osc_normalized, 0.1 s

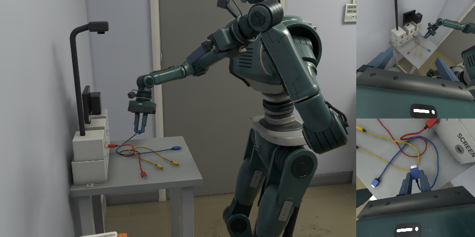R 478 -263 75, 20 37 -91, 89 -46 0, 20. L 316 280 447, 45 -74 -50, -84 -54 3, 110. Base. Camera 554 1237 576, -15 -94 -29, -99 17 -2

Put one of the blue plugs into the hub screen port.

[0.027, -0.005, -0.004, 0.000, 0.001, -0.109, 1.00, 0.000, 0.000, 0.000, 0.000, 0.000, 0.000, -1.00, 0.000, 0.000, 0.000]
